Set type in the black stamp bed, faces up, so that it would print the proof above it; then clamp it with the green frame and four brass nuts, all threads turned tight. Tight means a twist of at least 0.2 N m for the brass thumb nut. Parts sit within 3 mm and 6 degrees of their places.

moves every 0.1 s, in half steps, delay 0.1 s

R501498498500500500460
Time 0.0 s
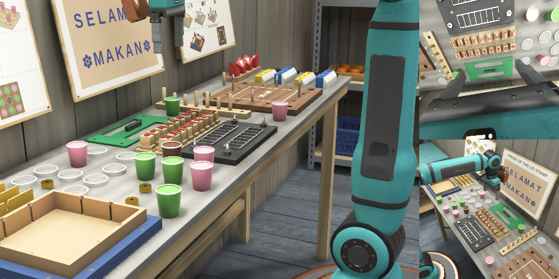C518 R471556600500600500462500407110

R503500499500504500460
R505500503500510500460
R509506505500520500460
R512514507500528500474
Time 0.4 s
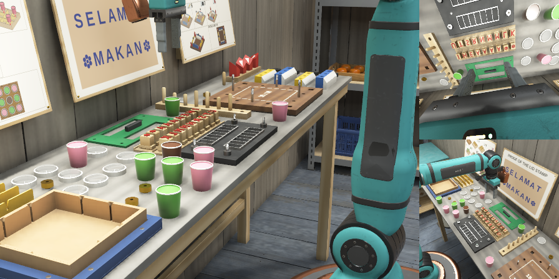C518 R471557600500600500457500410044

R513522510500536500500
R517528511500540500500
R517530511502542501500
R518530512502542501500
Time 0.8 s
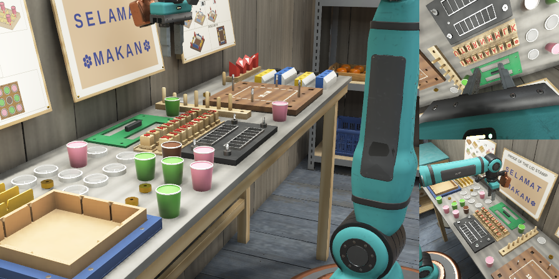C518 R474562602500600500438500422039

R517532511502544501500
R517532511500544500500
R517534511500544500500
R518534512500542500500
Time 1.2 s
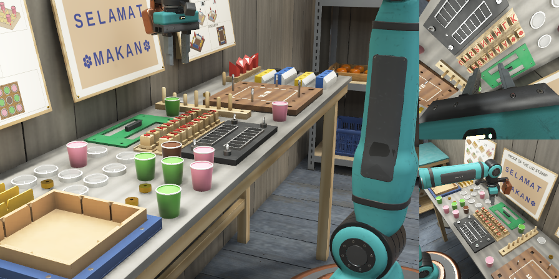C518 R476568604500600500419500441039

R518534512500542500500
R517534511500542500500
R517534511500544500500
R517536511500544500500
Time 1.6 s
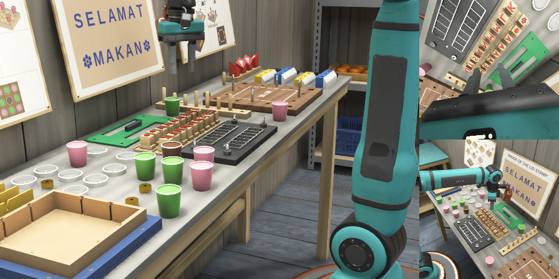C518 R479574607500600500407500464039

R516536513502544501500
R517536511502542501500
R517536511500542500500
R517536511500542500500
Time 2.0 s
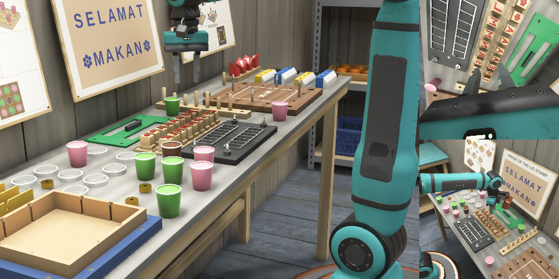C518 R482581609500600500400500490039

R517538511500544500500
R517538511501544498500
R518540512501542498500
R516540513500542500500
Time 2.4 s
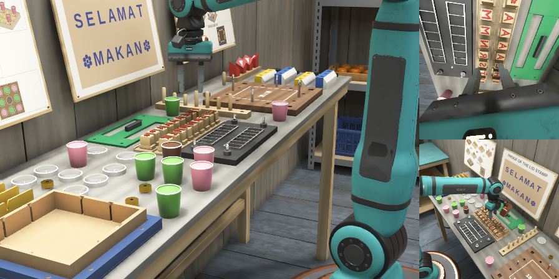C518 R484589611500600500401500517039

R517538511502540501500
R513534510500536500500
R510528506500526500500
R507522504500518500500
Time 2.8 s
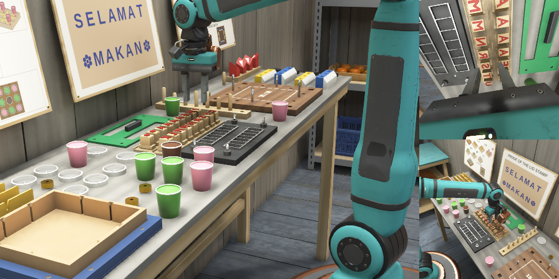C518 R487595614500600500408500538039

R506514501500510500500
hold
hold
hold
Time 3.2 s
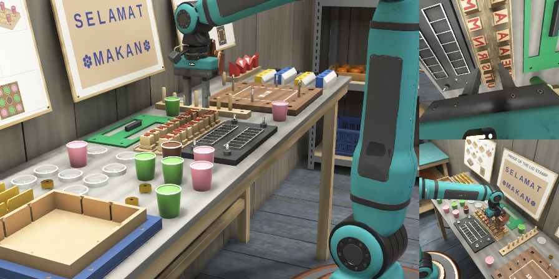C518 R487597614500600500409500542039

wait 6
R502496497
hold
hold
hold
R506510501
R512522502502502501500
